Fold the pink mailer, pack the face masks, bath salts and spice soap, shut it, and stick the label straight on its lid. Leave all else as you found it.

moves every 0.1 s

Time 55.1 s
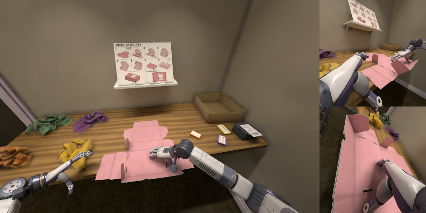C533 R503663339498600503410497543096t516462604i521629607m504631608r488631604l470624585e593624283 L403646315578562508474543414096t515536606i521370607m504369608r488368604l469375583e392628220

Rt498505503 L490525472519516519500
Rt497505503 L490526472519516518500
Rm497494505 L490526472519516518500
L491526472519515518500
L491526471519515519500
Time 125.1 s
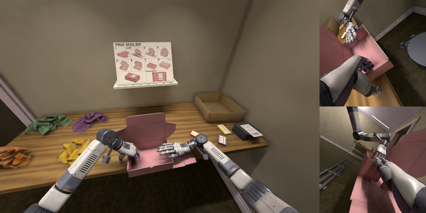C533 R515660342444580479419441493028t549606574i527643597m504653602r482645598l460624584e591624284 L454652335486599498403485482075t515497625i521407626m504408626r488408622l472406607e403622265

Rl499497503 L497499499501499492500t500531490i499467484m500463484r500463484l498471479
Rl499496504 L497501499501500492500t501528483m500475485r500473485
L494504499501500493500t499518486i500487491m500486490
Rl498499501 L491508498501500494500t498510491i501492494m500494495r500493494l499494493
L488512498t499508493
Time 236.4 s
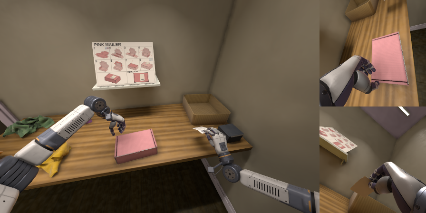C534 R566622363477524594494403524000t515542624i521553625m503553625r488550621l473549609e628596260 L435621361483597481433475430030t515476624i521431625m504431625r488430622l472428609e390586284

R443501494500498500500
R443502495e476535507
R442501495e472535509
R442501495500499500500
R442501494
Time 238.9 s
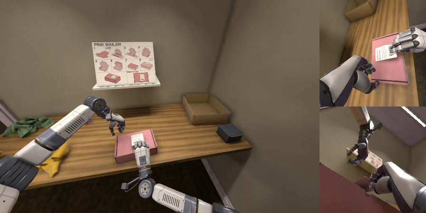C534 R466635352472524593493403523000t515542624i521553625m503553625r488550621l473549609e559639272 L436621361483597482433475430030t515476624i521431625m504431625r488430622l472428609e390586284

R500501503500502500500 L532511511
R499500504500502500500 L542515515
R500500504500502500500 L541515515e528502518
L538519513
L533522510
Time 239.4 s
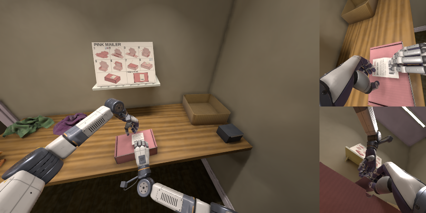C534 R466635353475524594494403523000t515542624i521553625m503553625r488550621l473549609e557639272 L455629368482597481433474430030t515476624i521431625m504431625r488430622l472428609e403588292

R500500500 L521521506500500500500
L508517503
L500515500
R499500500 L499515499
L499514500
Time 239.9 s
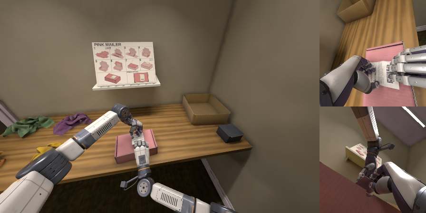C534 R466635353475524594494403523000t515542624i521553625m503553625r488550621l473549609e557639272 L459638369483597481433474430030t515476624i521432625m504431625r488430622l472428609e408592293

Rt500514495m501494498 L500513500
L500511499
Li501496501m500498501
Li501494502m500497502
L498509498i501493502m501496502
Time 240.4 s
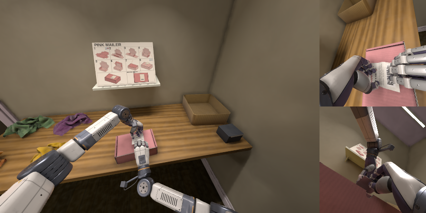C533 R465635354475524594494403523000t515543624i522553625m504553626r488550621l473549609e556639272 L459639370483597483433476430026t515476624i521435624m504434624r488430622l472428609e408593293

Li501492503m500495503
Li501491503
Li501490503m500494503
R500501502 Li501489502
Li501488502m500493502
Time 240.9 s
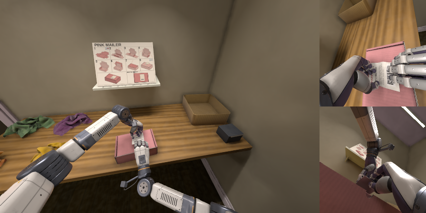C533 R465635354475524594494403523000t515543624i522553625m504553626r488550621l473549609e556639273 L459638370483597483433476430027t515476624i521435625m504433625r488430622l472428609e408593293

Li501488502
Li501487502m500493502
Li501487502
Li501486501m500493502
Rt500507497i499496498m500497498
R500499502t499500500i500499500m500499500 Li501485502m500493503
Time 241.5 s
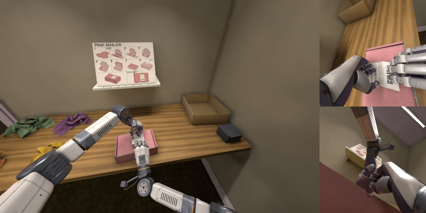C533 R466635354475524594494403523000t515542624i521553625m504553626r488550621l473549609e556639273 L459638370483597483433476430029t515476624i521433624m504432624r488430622l472428609e408593293

Rt500498500i500502500m500502500r500502500l500502500
R500499502t500496500i500504500m500504500r500505500l500505500 Li501485502m500492503
Rt500489500i500511500m500508500r500507500l500512500
Rt500487500i500509500m500510500r500512501l500515500 Li501485502
Rt500487500r499509501 Lm499492503
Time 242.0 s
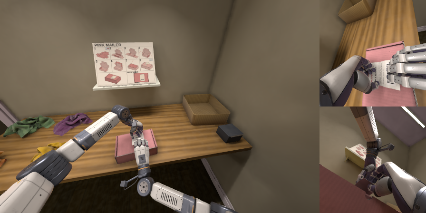C533 R466635354475524594494403523014t515533624i521562625m504561626r488558621l473560609e556639273 L459638370483597483433476430029t515476624i521432625m504431625r488430622l472428609e408593293

Rt501491499r499507501l500507500 Li500484502
hold
Rt501497500
R500504503m500499500
Rt500498501 Li501484502
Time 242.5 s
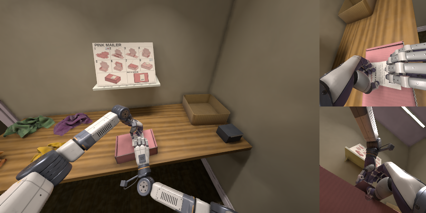C533 R466634354475524594494403523022t515527623i521564625m504565626r488564622l473567609e556639273 L459638370483597483433476430030t515476624i521431625m504430625r488430622l472428609e408593294

Rt500498501
Rt500499501
Lm500493502
hold
Rt500500501 Lm500494502
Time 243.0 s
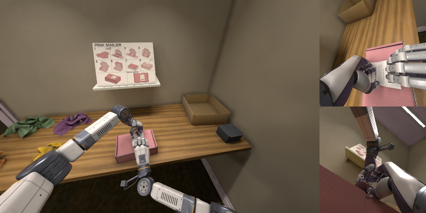C533 R466635354475524594494403523021t515527624i521564625m504564626r488564622l473567609e557639273 L459638370483597483433476430031t515476624i521431625m504430625r488430622l472428609e408593294

R500502501
R501501496
R503500489t501500500
R505499486t501501500
R505499485t500502499 L499512500
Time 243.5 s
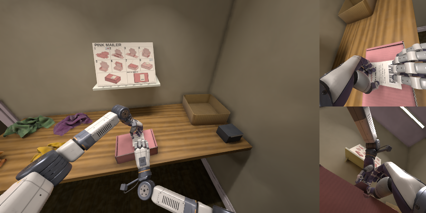C533 R467634350475524594494403523021t515528625i521564625m504564626r488564622l473567609e559640270 L459638370483597483433476430031t515476624i521431625m504430625r488430622l472428609e408592293

R505498486e508502493 Lm500495502
R504499488e508501494
R503501494e505501497
Li501484501
R500501502
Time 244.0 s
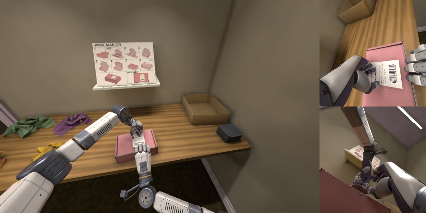C533 R469633344475524594494403523020t515529624i521564625m504564626r487564622l473567609e562641267 L459638370483597483433476430031t515476624i521431625m504430625r488430622l472428609e408592294

hold
Rt500499500i500502500m500502499r500502500l499501500 Lm500496502
R510499505t500487500i500514500m500513499r500510500l500512500 L500503500i501484502
R525495509t500480500i500520500m500516500r500516500l500516500 L501490500498499501500
R537493512t500483500m500515500 L505487490i501487501
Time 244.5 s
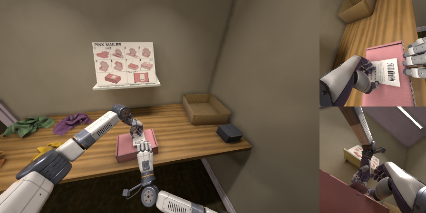C534 R473632345475524594494403523042t515519624i521576625m504575625r487574622l473577610e566640267 L459636369483597482433475430038t515476624i522419627m504427627r488430622l472428609e408592293

R541491510m500510500r500511500l500507500 L510491473i500501500m500503499
R541490508m500505500l500505500e537489502 L508500470i499512499m500504498
R540489509e537487503 L503506482i499514499
R539491511e535486502 L500510497
R540492512 L501512501i500504499
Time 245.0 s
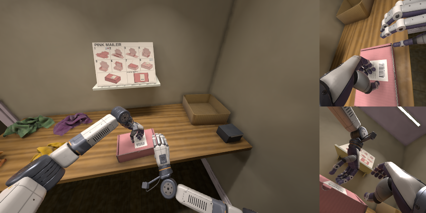C534 R494627350475524594493403523060t515509624i521584625m504584625r487584622l473587610e585635267 L462636360483597481434475429031t515476624i521429626m504430625r488430622l472428609e404594289

R541491511 L501511501
R540490509 L500509500
R530492506 L499501499
R514497504 L499488499e497491503
L502484489
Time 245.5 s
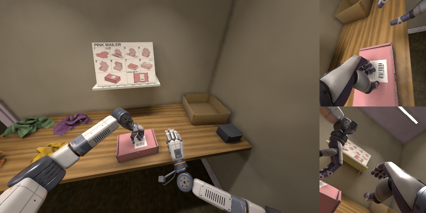C534 R510623354475524594494403523060t515509624i521584625m504584625r487584622l473587610e598628266 L462637360483597481434474430030t515476624i521431625m504431625r488430622l472428609e403594289

L507489473
R500499499 L508501470
L504507483
L501510497
L500511502
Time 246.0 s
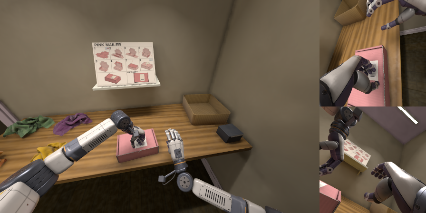C534 R510623354475524594494403523060t515509624i521584625m504584625r487584622l473587610e598628266 L465637351483597481434475429030t515476624i521431625m504430625r488430622l472428609e400596286

L500510501
L500510500
L500508499
hold
hold
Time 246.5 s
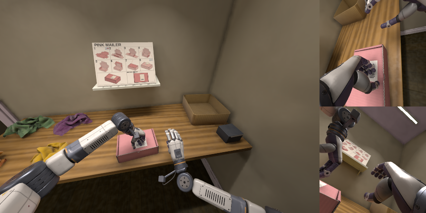C533 R510623354475524594494403523060t515509624i521584625m504584625r487584622l473587610e598629266 L465639352483597482434476429029t515476624i521433625m504432625r488430622l472428609e400597286

L499507499
Li500496501
Lm500497501
Li500495502
hold
R500500500 Li500494502m500496502
hold
Li501493502
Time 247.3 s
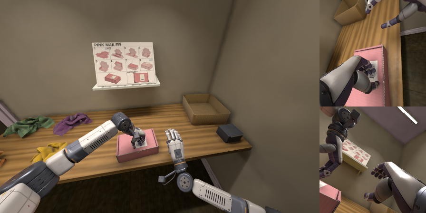C533 R510623354475524594494403523060t515509624i521584625m504584625r487584622l473587610e598629266 L465639352484597482434476429029t515476624i521433625m504431625r488430622l472428609e400597286

hold
Li501492501
L498504499
L497487499i501491501m500496501
L492470500
L479464503i499500500m499500500
L466472503i499505499m500502499
